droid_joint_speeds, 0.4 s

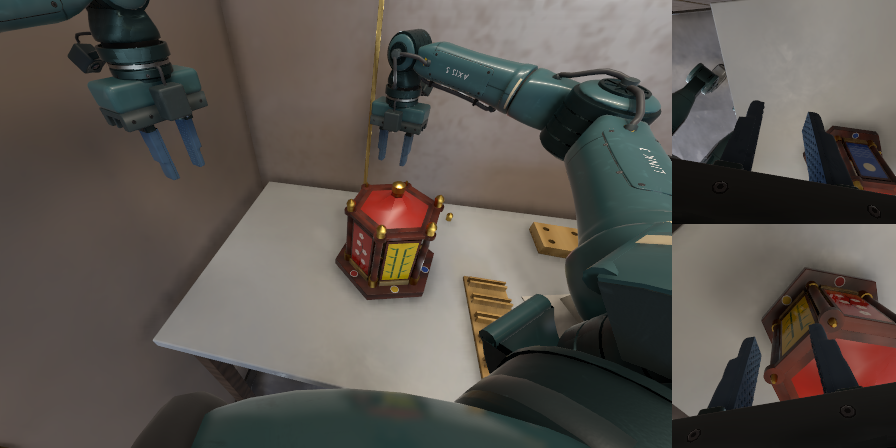R joints 100 55 -92 71 -87 98 -104, 530 -412 236, 0 0 -100, -87 -50 0, 42. L joints 116 4 -101 60 116 -96 86, 520 4 331, 0 1 -100, 53 -85 -1, 34. Torso joints 374. Base. Head -28 43. Camera 103 -39 528, 65 -34 -68, -46 -89 0

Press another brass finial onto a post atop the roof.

[-0.17, 0.33, -0.02, -0.18, -0.08, -0.17, -0.21, 0.61, 0.00, 0.00, 0.00, 0.00, 0.00, 0.00, 0.00, 0.69, 0.000, 0.000, 0.000, 0.000, 0.00, 0.00]
